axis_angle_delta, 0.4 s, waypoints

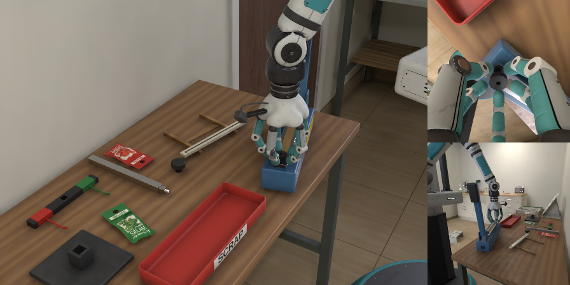R 302 386 90, 0 0 -100, 35 -94 0, 36, tips 0 -26 146, 24 -8 147, 16 21 146, -16 21 146, -24 -8 146. Base. Camera -346 1079 731, 66 -52 -54, -63 -78 -3

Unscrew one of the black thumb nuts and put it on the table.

position: 0.0 0.0 -0.1; rotation: 0.01 0.00 -1.00 33.0; gripper: 2.4; thumb: 0.0 0.6 0.0; index: -0.6 0.3 0.0; middle: -0.4 -0.5 0.0; ring: 0.4 -0.6 0.0; little: 0.6 0.2 0.0
base: 0.0 0.0 0.0
